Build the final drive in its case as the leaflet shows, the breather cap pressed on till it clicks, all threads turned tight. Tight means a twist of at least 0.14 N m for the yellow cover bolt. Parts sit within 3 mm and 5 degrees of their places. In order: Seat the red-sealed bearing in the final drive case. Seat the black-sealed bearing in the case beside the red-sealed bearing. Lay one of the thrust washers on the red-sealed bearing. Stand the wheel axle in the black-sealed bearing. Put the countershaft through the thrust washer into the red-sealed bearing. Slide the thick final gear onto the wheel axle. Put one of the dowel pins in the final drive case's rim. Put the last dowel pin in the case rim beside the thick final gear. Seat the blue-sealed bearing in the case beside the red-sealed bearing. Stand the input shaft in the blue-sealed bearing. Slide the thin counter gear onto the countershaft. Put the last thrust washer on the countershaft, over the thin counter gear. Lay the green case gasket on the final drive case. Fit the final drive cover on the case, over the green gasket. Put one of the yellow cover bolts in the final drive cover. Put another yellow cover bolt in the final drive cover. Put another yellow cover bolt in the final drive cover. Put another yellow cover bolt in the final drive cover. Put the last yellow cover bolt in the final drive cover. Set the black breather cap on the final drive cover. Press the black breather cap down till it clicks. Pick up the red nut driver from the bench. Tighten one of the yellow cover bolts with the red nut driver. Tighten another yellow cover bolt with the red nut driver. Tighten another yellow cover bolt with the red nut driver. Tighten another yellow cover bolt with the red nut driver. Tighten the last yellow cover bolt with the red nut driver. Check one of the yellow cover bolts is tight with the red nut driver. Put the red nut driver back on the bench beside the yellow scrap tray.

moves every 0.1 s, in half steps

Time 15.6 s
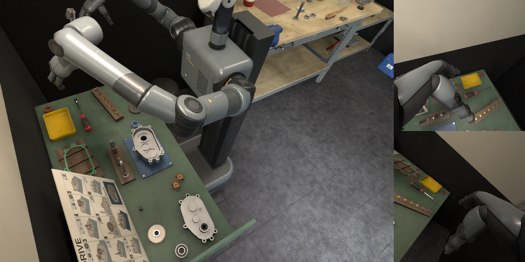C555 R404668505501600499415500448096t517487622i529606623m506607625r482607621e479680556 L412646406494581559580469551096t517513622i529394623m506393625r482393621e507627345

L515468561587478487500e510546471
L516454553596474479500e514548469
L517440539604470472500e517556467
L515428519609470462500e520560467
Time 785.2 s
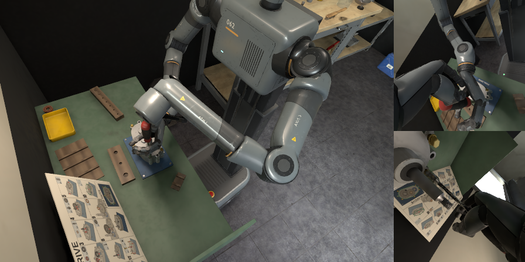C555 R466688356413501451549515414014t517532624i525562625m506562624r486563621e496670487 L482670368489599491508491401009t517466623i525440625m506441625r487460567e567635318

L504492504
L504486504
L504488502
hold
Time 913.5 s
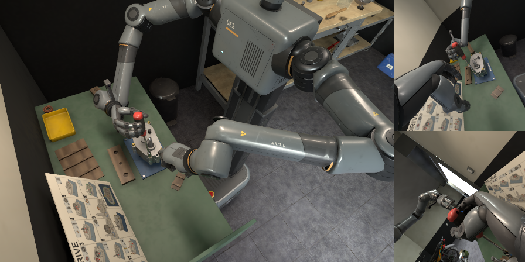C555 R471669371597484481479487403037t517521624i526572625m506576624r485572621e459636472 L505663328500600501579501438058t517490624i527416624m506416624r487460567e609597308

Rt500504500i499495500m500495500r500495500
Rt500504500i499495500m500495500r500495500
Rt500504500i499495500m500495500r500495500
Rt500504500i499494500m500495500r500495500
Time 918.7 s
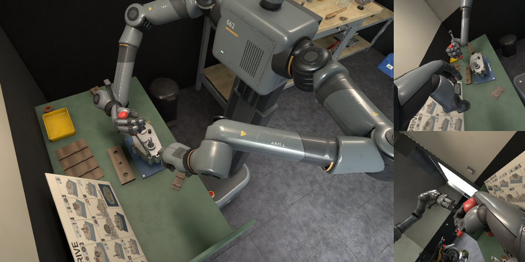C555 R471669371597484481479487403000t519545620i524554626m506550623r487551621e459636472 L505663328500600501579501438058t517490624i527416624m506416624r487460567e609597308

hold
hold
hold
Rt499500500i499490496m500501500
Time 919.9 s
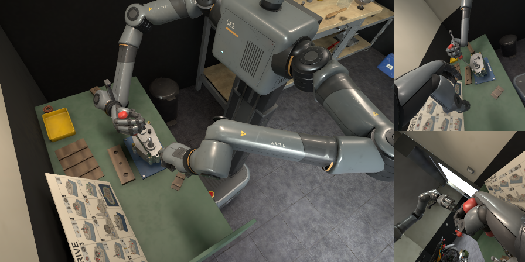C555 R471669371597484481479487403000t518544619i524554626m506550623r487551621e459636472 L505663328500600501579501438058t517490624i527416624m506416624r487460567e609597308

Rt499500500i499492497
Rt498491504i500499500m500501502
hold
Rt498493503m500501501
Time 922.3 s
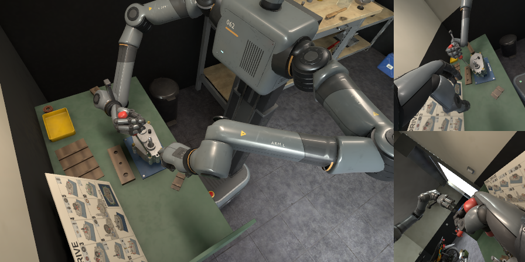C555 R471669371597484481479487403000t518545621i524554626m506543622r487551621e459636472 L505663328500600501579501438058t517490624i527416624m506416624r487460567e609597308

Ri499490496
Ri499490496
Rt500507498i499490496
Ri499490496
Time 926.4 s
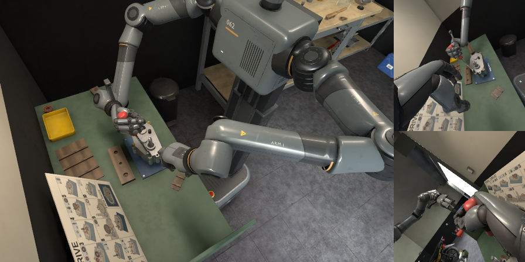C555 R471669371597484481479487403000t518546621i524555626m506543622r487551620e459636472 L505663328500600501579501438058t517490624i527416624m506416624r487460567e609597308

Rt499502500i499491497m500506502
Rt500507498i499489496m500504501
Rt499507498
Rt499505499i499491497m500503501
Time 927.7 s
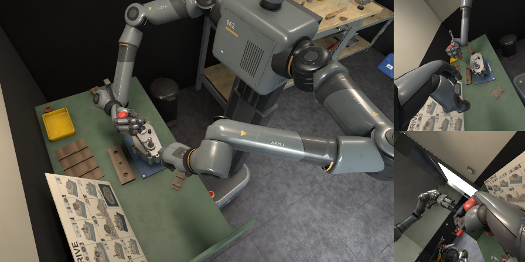C555 R471669372597484481479487403000t518546621i524555626m506543622r487551621e459636472 L505663328500600501579501438058t517490624i527416624m506416624r487460567e609597308

Rt500504499
Rt499502500i499492497m500506502
Rt499501500
hold
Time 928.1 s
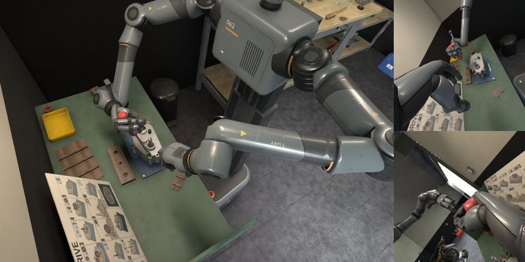C555 R471669371597484481479487403000t519544622i524555626m506546623r487551621e459636472 L505663328500600501579501438058t517490624i527416624m506416624r487460567e609597308

hold
Rt499505499i499492497
Rt499505498m500502500
Rt499503499m500502500
Ri499493497
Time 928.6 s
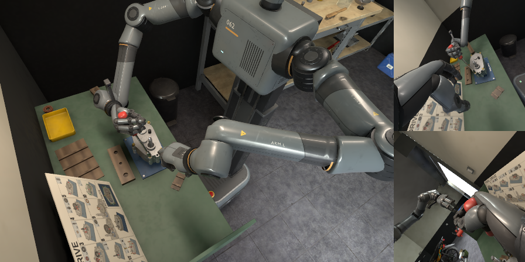C555 R471669371597484481479487403000t519544622i524554626m506546623r487551621e459636472 L505663328500600501579501438058t517490624i527416624m506416624r487460567e609597308

Rt499506498i499491496m500502500
hold
hold
Rt499507498i499490496
Ri499490496
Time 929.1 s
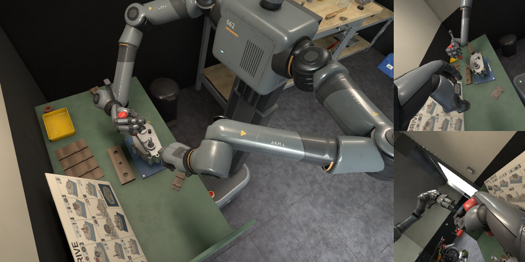C555 R471669372597484481479487403000t518546622i524554626m506544622r487551621e459636472 L505663328500600501579501438058t517490624i527416624m506416624r487460567e609597308

Rt500504499i499491497
Rt500508497i499488496m500501501r500498500
Rt500502499i499491497m500504502
Ri499491497m500505502r500501500
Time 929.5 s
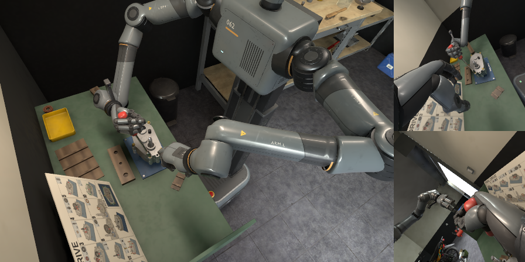C555 R471669371597484481479487403000t518546621i524556626m506542622r487550621e459636472 L505663328500600501579501438058t517490624i527416624m506416624r487460567e609597308

Rr500501500
Rt499505499i499490497m500505501
Rt499507498i499490496
Rm500503500
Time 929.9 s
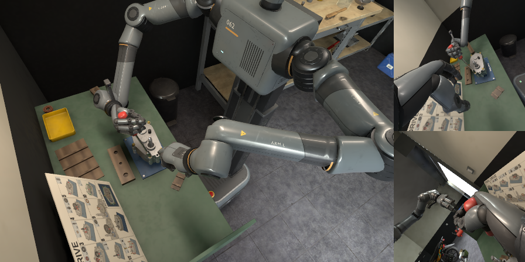C555 R471669371597484481479487403000t519546622i524556627m506546623r487551621e459636472 L505663328500600501579501438058t517490624i527416624m506416624r487460567e609597308

hold
Rt499506498i499486495m500501500
hold
hold
hold
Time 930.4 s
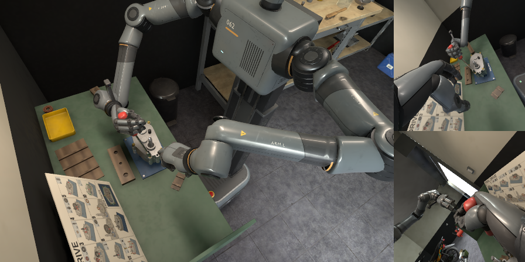C555 R471669371597484481479487403000t519550620i524558627m506545622r487551621e459636472 L505663328500600501579501438058t517490624i527416624m506416624r487460567e609597308

Rt499503499i499487495
hold
Ri499486495
Rt500504499i499485495
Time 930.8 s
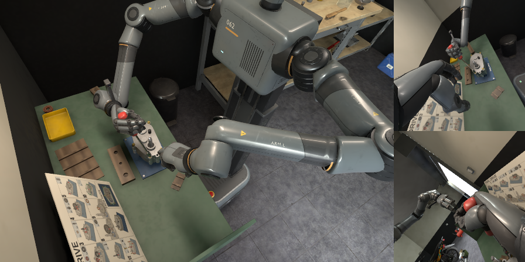C555 R470669371597484481479487403000t519550620i524558626m506545622r487551621e459636472 L505663328500600501579501438058t517490624i527416624m506416624r487460567e609597308

hold
hold
Rt499503499i499486495
Rt499502500i499487496m500503501
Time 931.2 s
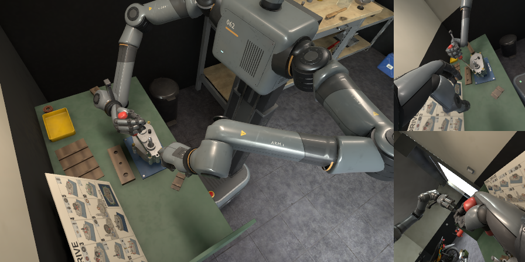C555 R471669371597484481479487403000t519550621i524558626m506545622r487551621e459636472 L505663328500600501579501438058t517490624i527416624m506416624r487460567e609597308

Rt499502499
hold
Rt499501500i499488496
Rt499504499i499487495m500502500
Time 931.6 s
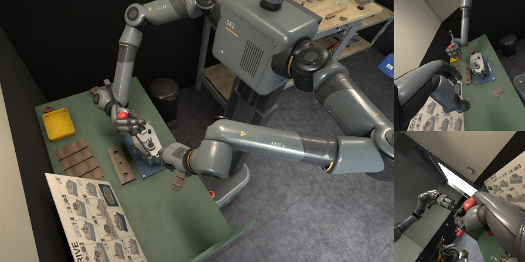C555 R471669371597484481479487403000t519548621i524557627m506546623r487551621e459636472 L505663328500600501579501438058t517490624i527416624m506416624r487460567e609597308

hold
hold
Rt499505498
hold
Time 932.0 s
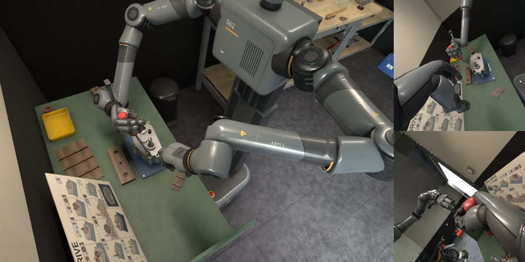C555 R471669371597484481479487403000t519550621i524558627m506546622r487551621e459636472 L505663328500600501579501438058t517490624i527416624m506416624r487460567e609597308

hold
Ri499485495
hold
hold
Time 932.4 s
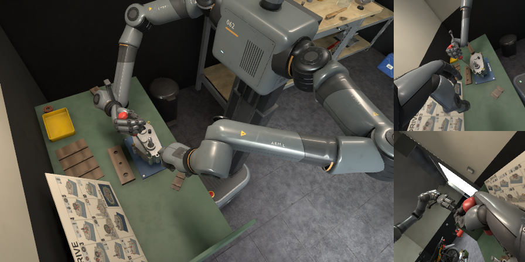C555 R471669371597484481479487403000t519551620i525559627m506546622r487551621e459636472 L505663328500600501579501438058t517490624i527416624m506416624r487460567e609597308

hold
Rt499502499
hold
hold
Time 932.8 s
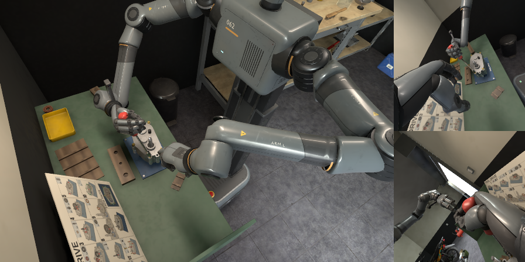C555 R471669371597484481479487403000t518550620i524558627m506546623r487551621e459636472 L505663328500600501579501438058t517490624i527416624m506416624r487460567e609597308

Rt500503499m500501500
hold
hold
hold
hold
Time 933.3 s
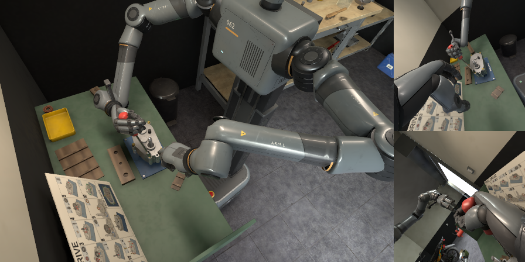C555 R471669371597484481479487403000t519550620i524559627m506546622r487551621e459636472 L505663328500600501579501438058t517490624i527416624m506416624r487460567e609597308

hold
hold
hold
hold
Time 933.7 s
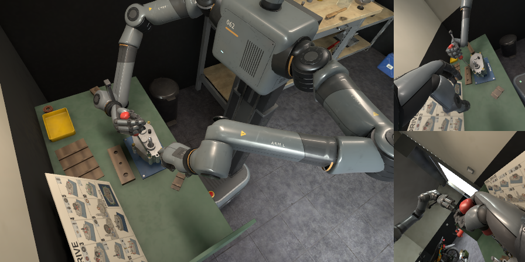C555 R471669371597484481479487403000t519550620i524558627m506545622r487551621e459636472 L505663328500600501579501438058t517490624i527416624m506416624r487460567e609597308

hold
hold
Ri499484495m500500501r500498500
hold
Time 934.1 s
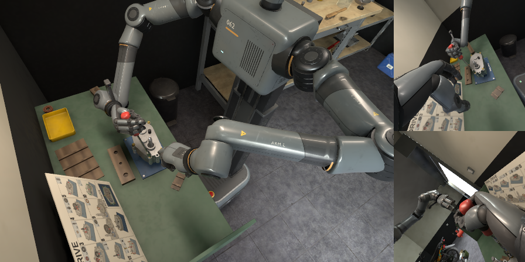C555 R471669371597484481479487403000t519549620i524558627m506544622r487550621e459636472 L505663328500600501579501438058t517490624i527416624m506416624r487460567e609597308

hold
hold
hold
hold
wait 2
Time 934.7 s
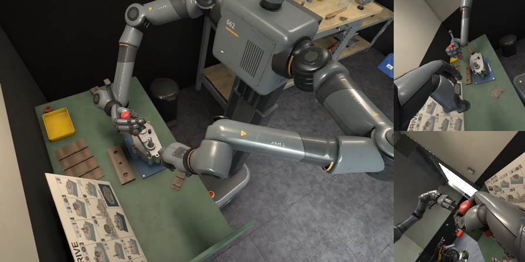C555 R471669371597484481479486403000t519549621i524557627m506542622r487549621e459636472 L505663328500600501579501438058t517490624i527416624m506416624r487460567e609597308

Ri499484495m500502501r500498500
Rm500503501r500500501
Ri499485495r500501500
Ri499484494m500504500r500499500
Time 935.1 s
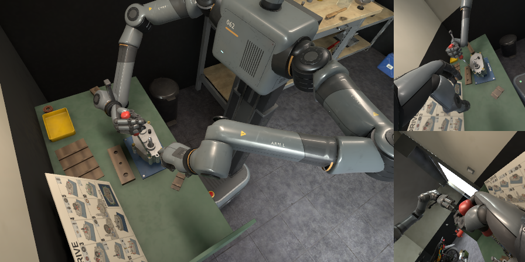C555 R471669371597484481479487403000t519547621i524556626m506541622r487549621e459636472 L505663328500600501579501438058t517490624i527416624m506416624r487460567e609597308

Ri499487495m500505501r500500499
Rt499505498i499491496m500506501
R502498500t499500500i500496498m500509502r500503500
R504498498502498502500t499495501i500502500m500510503r500505500
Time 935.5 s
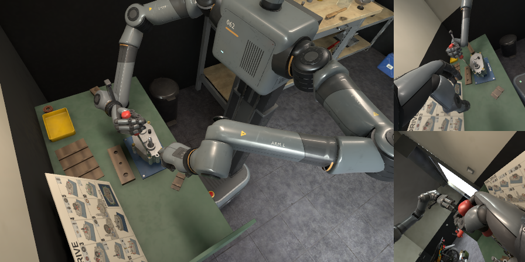C555 R471669371597484481478487403000t519545621i524556626m506541621r487549621e459636472 L505663328500600501579501438058t517490624i527416624m506416624r487460567e609597308

R510496495t499492502i500505500m500513503r499507500
R515496493504498502500t498488502i501505499m500514503r499508500
R519496491506500504500t497489501i501508499m500514502r499509500
R521494490508500505500m500510501r499507500
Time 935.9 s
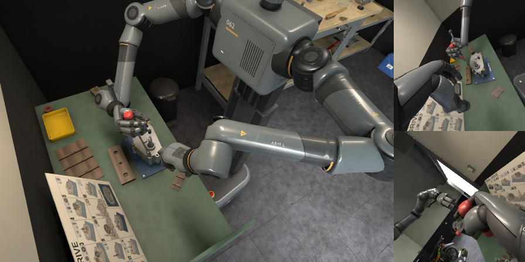C555 R474668370597486481479488403008t518533623i525560626m506556624r486558621e458635473 L505663328500600501579501438058t517490624i527416624m506416624r487460567e609597308

R523494488508500505500t499497500i500503498
R525496486506500504500i500499499
R527496486506500506500t500501500
R527496484506500506500
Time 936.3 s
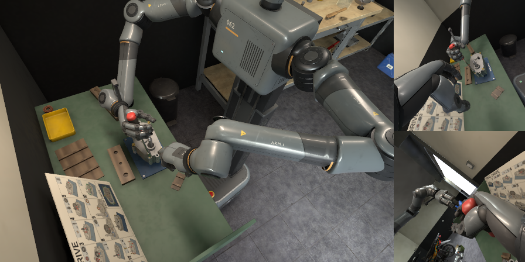C555 R479667367598491481480493402017t518529624i525563625m506562625r486562621e458633474 L505663328500600501579501438058t517490624i527416624m506416624r487460567e609597308

R525498484506500504500t499502500
R525500486506500504500
R525502488506500504500
R521502488504500504500
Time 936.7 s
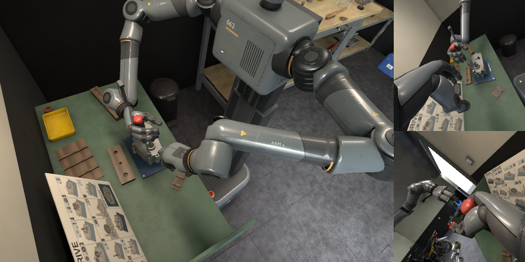C555 R485667364598496480480497402017t518529624i525563625m506562625r486562621e457631474 L505663328500600501579501438058t517490624i527416624m506416624r487460567e609597308

R517500489504500504500e496492494
R517500491e496492494
R515500493502500502500e498496496
R510502495
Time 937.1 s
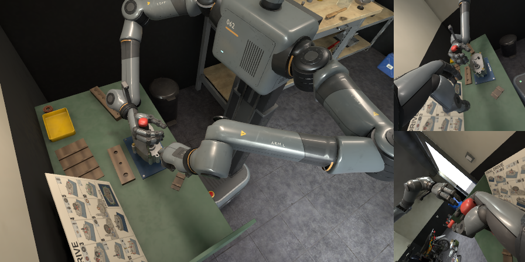C555 R488668362598499480480499402016t517530624i525563625m506562625r486562621e457630473 L505663328500600501579501438058t517490624i527416624m506416624r487460567e609597308

R508502497502500502500
R506502496
hold
hold
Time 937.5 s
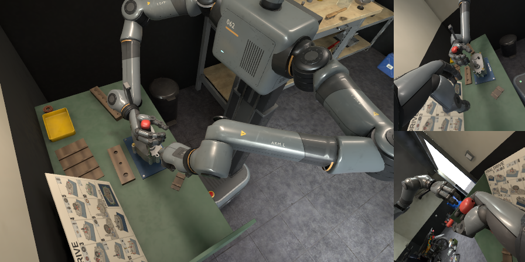C555 R490668361598500480480500402015t517531624i525563625m506562625r486562621e457630472 L505663328500600501579501438058t517490624i527416624m506416624r487460567e609597308

hold
hold
hold
hold
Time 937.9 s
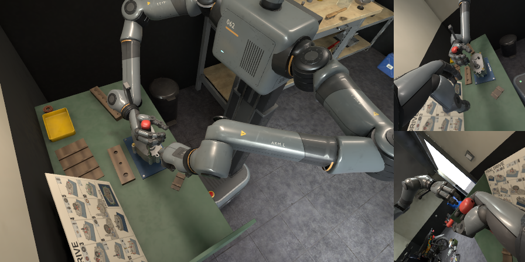C555 R490668361598500480480500402015t517531624i525563625m506562625r486562621e457630472 L505663328500600501579501438058t517490624i527416624m506416624r487460567e609597308

Rt500496500i500504500m500505500r500505500
Rt500490500i501510500m500511500r499510500
Rt500486500i501514500m500514500r499512500
Rr499510500
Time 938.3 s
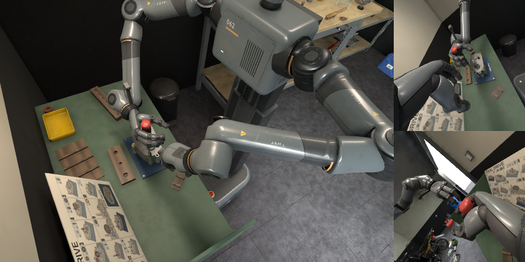C555 R490668361598500480480500402037t517520624i526574625m506574625r485573621e457630472 L505663328500600501579501438058t517490624i527416624m506416624r487460567e609597308

hold
hold
hold
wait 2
R496500504500498500500
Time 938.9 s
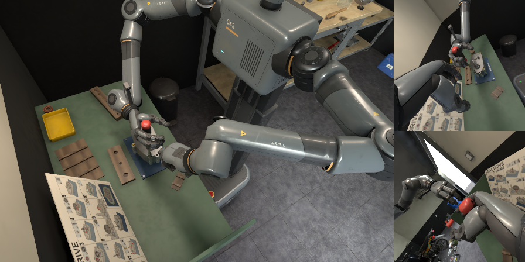C555 R490668361598500480480500402044t517516624i526577625m506577625r485577621e457630472 L505663328500600501579501438058t517490624i527416624m506416624r487460567e609597308

R490500505500494500500
R482500505500492500500
R473500506500488500500
R469500506502486500500
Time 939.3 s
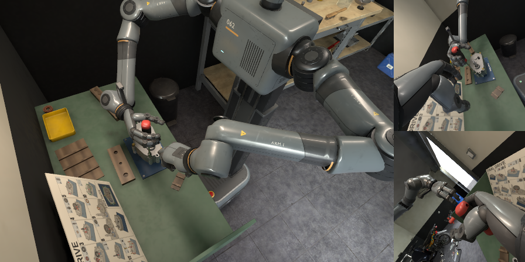C555 R485668363599500488488500401044t517516624i526577625m506577625r485577621e456629470 L505663328500600501579501438058t517490624i527416624m506416624r487460567e609597308

R468498504500486500500
R468500504500486500500
R470500502500486500500
R474500500500488500500
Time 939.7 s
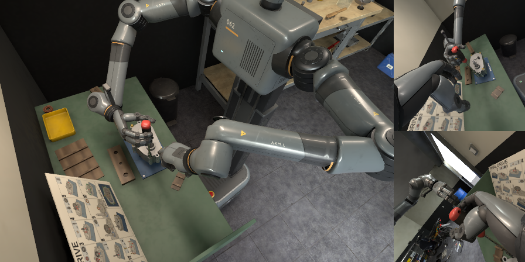C555 R478668364600500498498500400044t517516624i526577625m506577625r485577621e455628463 L505663328500600501579501438058t517490624i527416624m506416624r487460567e609597308

R480500500500490500500
R486498499500492500500
R490500499
R496500500
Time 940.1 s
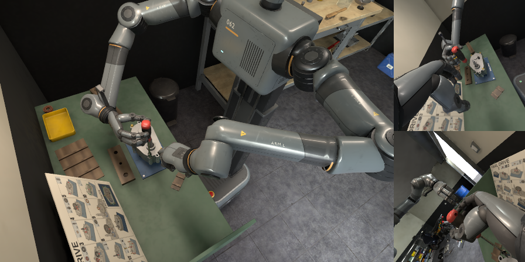C555 R475668364600500502502500400044t517516624i526577625m506577625r485577621e456628458 L505663328500600501579501438058t517490624i527416624m506416624r487460567e609597308

hold
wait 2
R498500500t500502500i500499500r500499500
R498502500t500506500i500497500m500499500r500495500
R498502500500498500500t500503500m500498500r500498500
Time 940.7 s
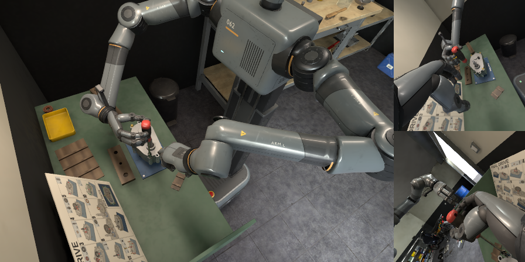C555 R475668364600500502502500400042t517518624i526576625m506577625r485575621e456628458 L505663328500600501579501438058t517490624i527416624m506416624r487460567e609597308

Rt500505500i500495500m500495500r500496500
Rt500504500i499495500m500495500r500496500
Rt500504500i499495500m500495500
Rt500504500i499495500m500495500r500496500
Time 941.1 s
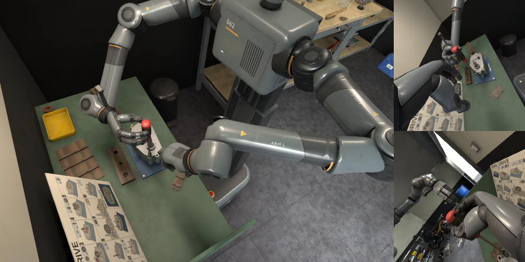C555 R475668364600500503503500400032t517523624i526571625m506571625r485570621e456628457 L505663328500600501579501438058t517490624i527416624m506416624r487460567e609597308

Rt500504500i499494500m500495500r500496500
Rt500505500i499494500m500495500r500496500
Rt500506500i499493500m500494500r500496500
Rt500507499i499492499m500494499r500496500
